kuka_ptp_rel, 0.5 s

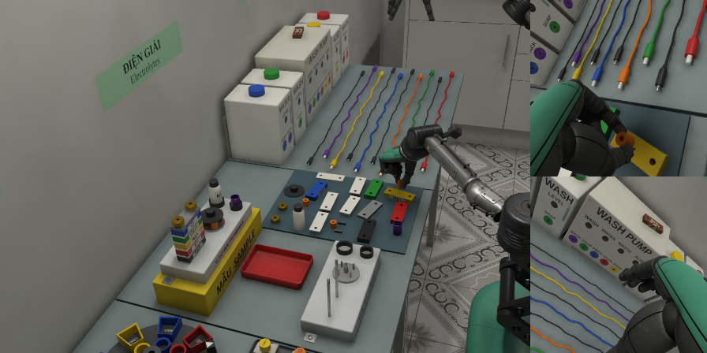R joints 130 62 -75 96 -93 97 -147, 518 -298 339, 0 0 -100, 100 0 0, 96, tips 15 -12 123, 21 106 124, 4 106 125, -13 107 122, -28 104 102. L joints 89 73 -75 127 84 -57 7, 460 158 55, 0 0 -100, -68 74 0, 2, tips 15 -34 124, 16 -59 126, 7 -44 67, -10 -40 60, -21 -40 54. Torso joints 183. Base. Camera 292 1412 929, 34 -76 -56, -93 -35 -8

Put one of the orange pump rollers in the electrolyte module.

R: PTP_REL {A1 -0.03, A2 0.03, A3 -0.01, A4 -0.04, A5 0.00, A6 -0.03, A7 -0.06}
L: PTP_REL {A1 -2.41, A2 9.23, A3 5.39, A4 -16.68, A5 21.89, A6 -5.71, A7 -34.74}
L: GRIP(0.0)
L: SET_middle({middle_x 0.1, middle_y -0.1, middle_z -3.1})
L: SET_ring({ring_x 0.1, ring_y -1.0, ring_z -1.4})
L: SET_little({little_x -1.1, little_y -1.0, little_z -3.0})
